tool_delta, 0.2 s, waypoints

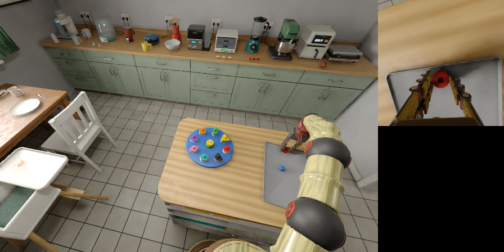R 654 885 571, 0 100 0, 90 0 -44, 38. Base. Camera 916, 0 75 66, 100 0 0

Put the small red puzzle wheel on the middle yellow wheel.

R496491448500500500492 B500501500
